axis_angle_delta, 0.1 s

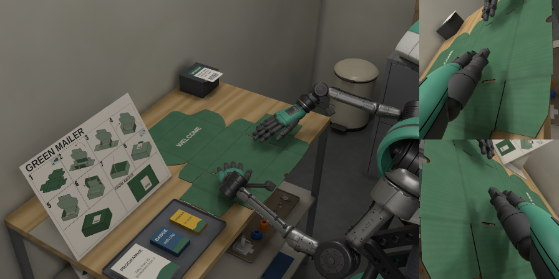R 537 -121 797, 12 20 -97, 51 83 23, 30, tips 56 104 74, 27 143 97, 4 154 102, -18 145 97, -39 121 88. L 535 193 800, 12 -19 -97, -50 84 -22, 30, tips 55 -104 75, 27 -144 97, 5 -153 102, -17 -144 97, -39 -121 88. Base. Camera -69 1288 1954, 43 -67 -60, -85 -53 -1

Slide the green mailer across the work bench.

right position: 0.1 -0.3 -0.8; gripper: 2.9; thumb: 0.0 0.0 0.0; index: 0.1 0.0 0.0; middle: 0.0 -0.1 0.1; little: -0.1 0.2 -0.2
left position: 0.2 0.0 -0.9; gripper: 3.0; thumb: 0.0 0.0 0.0; index: 0.0 -0.1 -0.1; middle: 0.0 0.0 0.0; ring: 0.0 0.0 0.0; little: -0.1 -0.2 -0.3
base: 0.0 0.0 0.0
